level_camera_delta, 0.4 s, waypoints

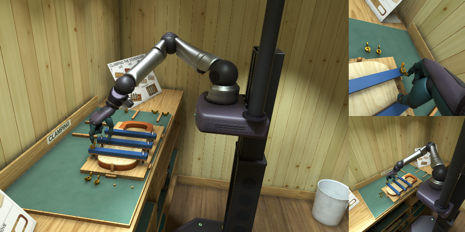R -270 540 960, 0 100 0, -83 0 -55, 31, tips 15 16 124, 14 82 126, 6 43 74, -10 40 66, -21 39 59. Base. Camera 647, 2 41 91, 100 -5 0

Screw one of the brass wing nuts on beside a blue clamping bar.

R510500460498500501497t500500500i501493499m500500499r500500500l500500500 B499500500
